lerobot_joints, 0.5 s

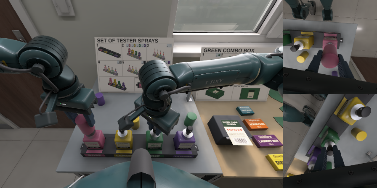R joints 90 22 -89 125 -92 96 -34, 313 -44 154, 8 -7 -99, 68 73 0, 17. L joints 117 52 -109 133 -76 81 -112, 319 173 190, 0 0 -100, 18 98 0, 40. Torso joints 377. Base. Head 0 45. Camera 111 0 508, 71 0 -70, 0 -100 0
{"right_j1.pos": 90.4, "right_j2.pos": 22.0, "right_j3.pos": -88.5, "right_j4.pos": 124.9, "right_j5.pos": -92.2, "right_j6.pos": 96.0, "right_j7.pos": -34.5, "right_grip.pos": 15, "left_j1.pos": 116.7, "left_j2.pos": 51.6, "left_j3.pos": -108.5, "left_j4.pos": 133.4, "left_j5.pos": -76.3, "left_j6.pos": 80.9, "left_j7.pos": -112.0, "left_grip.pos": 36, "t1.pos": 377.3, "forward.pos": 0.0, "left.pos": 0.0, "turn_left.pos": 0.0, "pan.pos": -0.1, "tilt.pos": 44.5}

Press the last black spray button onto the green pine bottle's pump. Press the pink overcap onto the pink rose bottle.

{"right_j1.pos": 90.4, "right_j2.pos": 22.0, "right_j3.pos": -88.5, "right_j4.pos": 124.9, "right_j5.pos": -92.2, "right_j6.pos": 96.0, "right_j7.pos": -34.5, "right_grip.pos": 9, "left_j1.pos": 111.7, "left_j2.pos": 51.3, "left_j3.pos": -111.5, "left_j4.pos": 134.2, "left_j5.pos": -83.5, "left_j6.pos": 77.5, "left_j7.pos": -110.4, "left_grip.pos": 33, "t1.pos": 377.4, "forward.pos": -0.2, "left.pos": 0.0, "turn_left.pos": 0.0, "pan.pos": 0.0, "tilt.pos": 44.5}
